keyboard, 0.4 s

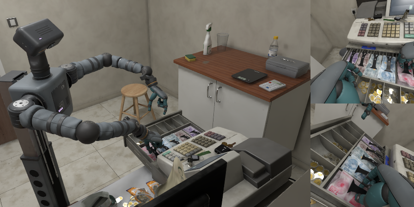R -46 824 979, 0 100 0, 84 0 55, 4, tips 15 32 126, 16 59 126, 6 43 75, -10 40 66, -22 39 60. L -20 720 1180, -23 91 -33, -94 -11 33, 47, tips 15 -4 124, 15 -89 125, 6 -43 74, -10 -40 66, -22 -39 59. Camera 922, -2 50 87, 100 4 0

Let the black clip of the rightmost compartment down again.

R> d1 f9 s1 x4 thumb -1 3 -2 index 1 -2 -1 L> x1
